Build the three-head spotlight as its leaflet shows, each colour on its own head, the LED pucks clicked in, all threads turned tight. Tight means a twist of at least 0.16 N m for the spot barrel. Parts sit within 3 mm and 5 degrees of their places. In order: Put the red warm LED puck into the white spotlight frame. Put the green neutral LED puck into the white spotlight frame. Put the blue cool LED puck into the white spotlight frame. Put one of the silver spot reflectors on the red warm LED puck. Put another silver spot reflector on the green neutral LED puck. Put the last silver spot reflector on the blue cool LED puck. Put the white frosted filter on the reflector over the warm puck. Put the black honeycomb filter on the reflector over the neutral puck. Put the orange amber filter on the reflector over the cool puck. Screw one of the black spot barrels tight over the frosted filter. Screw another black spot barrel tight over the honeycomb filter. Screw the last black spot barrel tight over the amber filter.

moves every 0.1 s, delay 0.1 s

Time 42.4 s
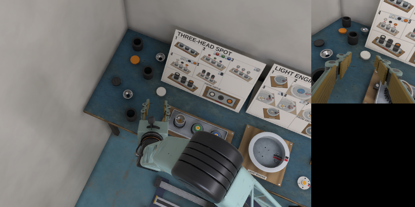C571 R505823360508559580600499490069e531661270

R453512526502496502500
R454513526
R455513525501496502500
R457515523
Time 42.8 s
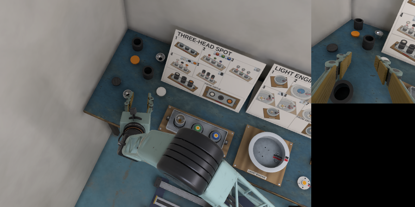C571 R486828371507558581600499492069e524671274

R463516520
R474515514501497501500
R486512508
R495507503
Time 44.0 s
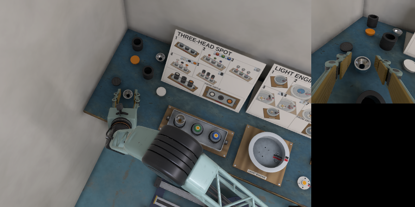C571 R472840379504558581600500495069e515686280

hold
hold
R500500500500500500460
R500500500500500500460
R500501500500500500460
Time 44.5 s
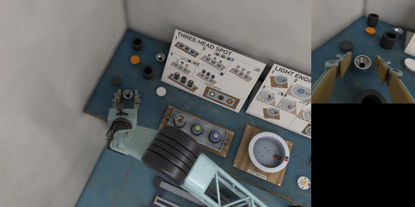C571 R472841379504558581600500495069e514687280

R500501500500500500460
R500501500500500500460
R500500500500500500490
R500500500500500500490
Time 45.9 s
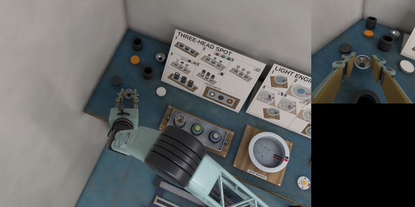C571 R475835377504558582600500495046e517682278

R543476478500508499500
R545482476500509499500
R546485476499509498500
R547487475500509498500
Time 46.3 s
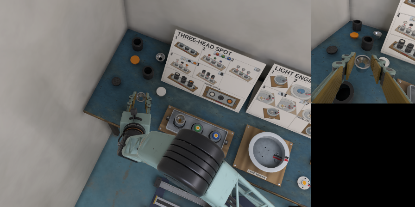C571 R491825368509558581599502488046e525669273

R547488475500509498500
R547489475500509498500
R548490475499510498500
R548490475499510498500
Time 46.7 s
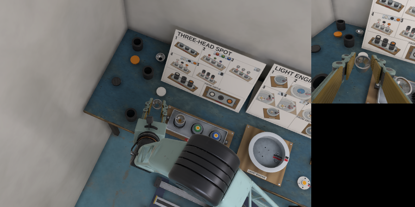C571 R510820357516558580598502479046e530660267

R548491475499510498500
R549492475500509499500
R549494475500509499500
R549497475500509498500
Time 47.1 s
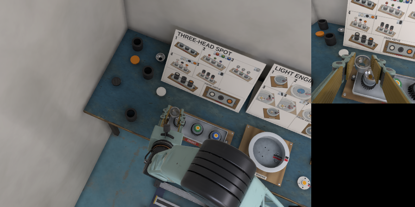C571 R529816346524558578595502469046e536653263

R547502475499510498500
R542509478499509498500
R535515482499507498500
R522518489499505498500
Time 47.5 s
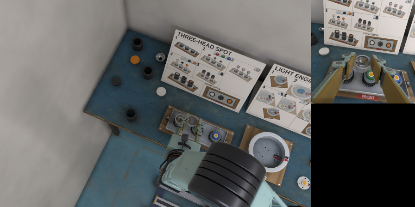C571 R548816336532558575592502460046e538651262

R510517495
R503510499
R501504500500501500500
hold
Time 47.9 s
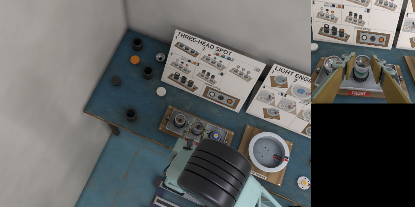C571 R554822333536558573590500456046e534656265

hold
R500506500
R500511500
R500513500
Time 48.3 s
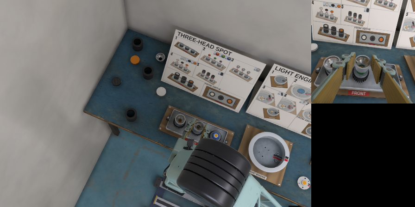C571 R554823333536558573590500456046e533656265

R500510500500500500514
R500506500
R500503500
hold
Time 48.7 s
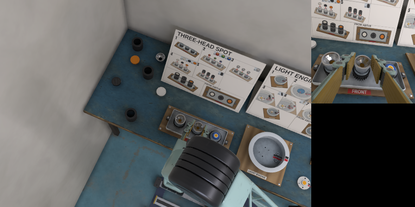C571 R554827333536558573590500455051e530661267

hold
hold
R498491501500501500500
R495482505499502500509
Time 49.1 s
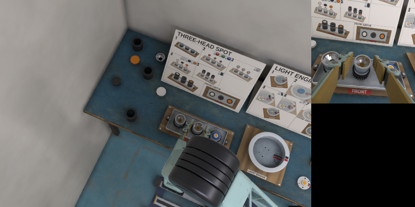C571 R554827333536558573590500455061e530661267

R486477515498506501500
R477479527497511502500
R470486537497515502500
R467491543497516502500
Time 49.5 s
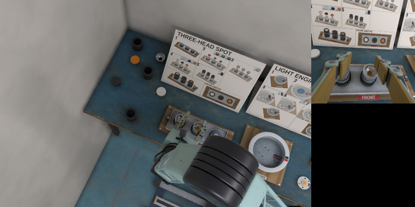C571 R547819341543561567584500446070e537654266

R466496546497516503500
R467497547497515504500
R469498547497515505500
R470499548497515506500
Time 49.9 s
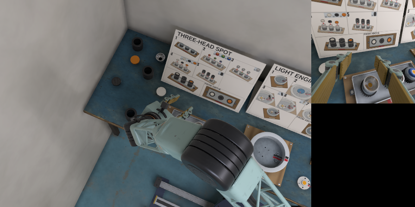C571 R533816359556567550568498426070e537660276

R471500549497515507500
R473500549498515508500
R474501549498515508500
R476501548498514509500
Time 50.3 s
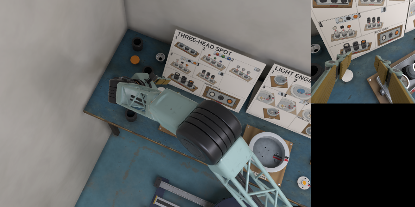C571 R521816379559575530547498412070e536672291

R478502548498514510500
R481501547499514511500
R481503547499514512500
R482503546499514512500
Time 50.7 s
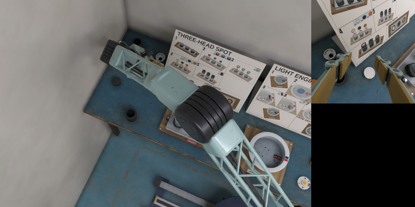C571 R512816399553584513527498404070e536688307

R484505546500514512500
R487508546501514512500
R495518545501513511500
R504529542501511509500
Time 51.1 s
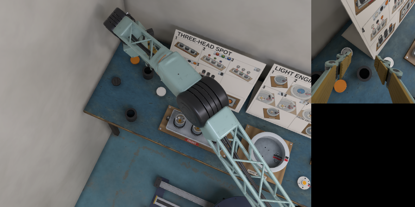C571 R505817418540592501506499400070e539708323

R513538535501507506500
R517539526502504504500
R516531517
R512521509
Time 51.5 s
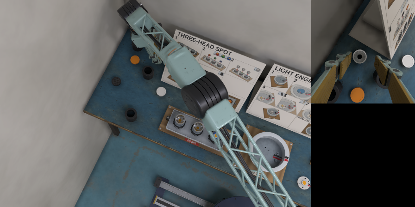C571 R510831430532595497496498400070e545727335

R506510504502500500500
hold
hold
hold
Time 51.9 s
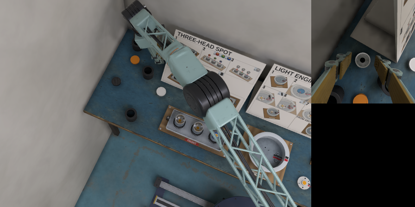C571 R512835432532595498496499400070e547728337

R501507500
R500512500
R500515500
R500511500
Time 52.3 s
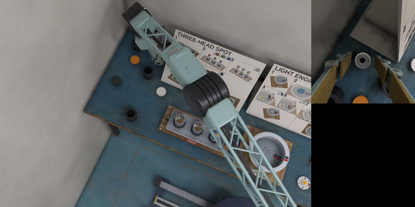C571 R512838432532595498496500400070e546728337

R500506500
hold
hold
R500500500500500500460
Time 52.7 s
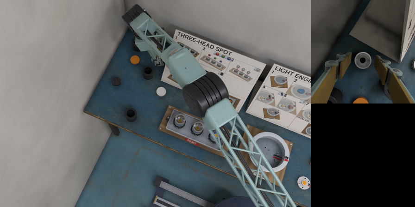C571 R512841432532595499496500400070e546730337

R500501500500500500460
R500501500500500500460
R501501500
R501500500500500500460
R500500500500500500460
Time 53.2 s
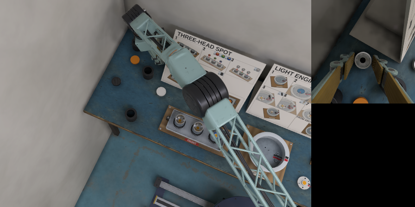C571 R512841432532595499496500400047e546730337

R500500500500500500490
R500500500500500500490
R500500500500500500490
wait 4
R500491500
R500479500
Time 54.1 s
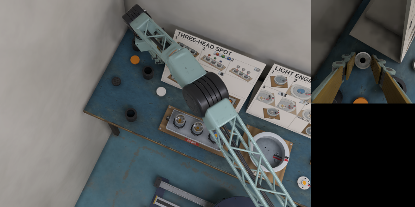C571 R512841432532595499496500400046e546730337

R500463499
R500453498
R500446494
R500445490499499500500
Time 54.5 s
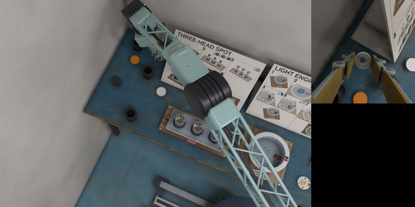C571 R512828432532595499496501400046e547722335

R500447483499498499500
R499450476499497499500
R498460467499496499500
R497471459499494499500
